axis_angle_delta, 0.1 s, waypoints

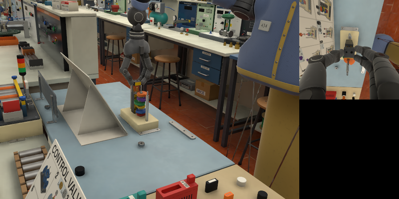R 666 -249 189, 0 0 -100, -100 1 0, 26, tips 0 -25 176, 15 24 178, -15 24 177. Base. Camera 1208 801 567, -47 -80 -37, -87 49 3

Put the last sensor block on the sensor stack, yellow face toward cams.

position: 0.1 0.0 -0.4; rotation: 0.60 -0.14 0.79 0.3; gripper: 1.2; thumb: 0.0 1.8 -0.6; index: 0.0 -1.6 -0.5; middle: 0.0 -1.4 -0.5
base: 0.0 0.0 0.1
